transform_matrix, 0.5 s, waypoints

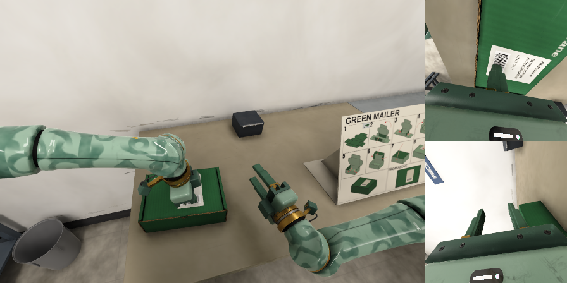R 407 -213 155, 99 17 0, 0 0 -100, 51. L 414 -26 92, 0 -21 -98, 100 -9 2, 0. Base. Camera 142 -20 570, 71 -17 -68, -24 -97 0
right matrix: 0.170 0.001 0.985 0.407 -0.985 -0.001 0.170 -0.213 0.001 -1.000 0.000 0.155; gripper: 0.051
left matrix: 0.091 0.996 -0.002 0.414 0.974 -0.089 -0.206 -0.026 -0.206 0.016 -0.978 0.092; gripper: 0.000
base: 0.000 0.000 0.000

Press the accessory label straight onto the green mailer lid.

right matrix: 0.170 0.000 0.985 0.408 -0.985 -0.001 0.170 -0.213 0.001 -1.000 0.000 0.154
left matrix: 0.088 0.996 -0.011 0.431 0.975 -0.088 -0.204 0.001 -0.204 0.007 -0.979 0.142; gripper: 0.037
